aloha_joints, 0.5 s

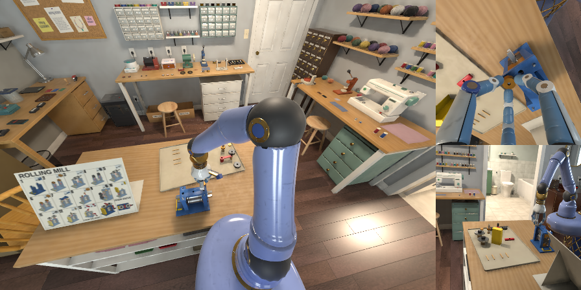R joints 7 20 35 125 -18 40 -74, 390 147 149, 0 0 -100, -41 91 0, 21, tips 0 -18 147, 17 11 148, -15 9 147. Torso joints 578. Base. Camera 19 137 784, 69 -12 -72, -17 -98 0
[0.125, 0.347, 0.617, 2.178, -0.307, 0.702, -1.289, 0.15, 0.000, -0.018, 0.147, 0.017, 0.011, 0.148, -0.015, 0.009, 0.147, 0.578, 0.000, 0.000, 0.000]

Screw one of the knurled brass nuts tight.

[0.125, 0.349, 0.616, 2.176, -0.309, 0.702, -1.289, 0.00, 0.000, -0.005, 0.139, -0.002, -0.001, 0.135, 0.001, 0.000, 0.136, 0.578, 0.000, 0.000, 0.000]
